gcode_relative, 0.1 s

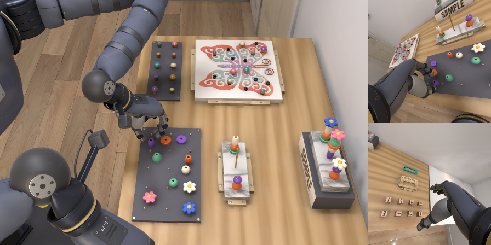R 588 -186 243, 0 0 -100, 100 0 0, 96, tips 15 -12 123, 21 106 124, 4 106 125, -13 107 122, -28 104 102. L 398 218 47, 0 0 -100, -63 -78 0, 23, tips 15 -28 124, 24 -66 125, 7 -66 125, -10 -40 66, -22 -39 60. Camera 782 -426 890, -28 62 -73, 91 41 0

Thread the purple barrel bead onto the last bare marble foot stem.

T2 G91 G1 X-0.1 Y0.6 Z-6.2 A0.0 B0.0 C0.0 S23.0
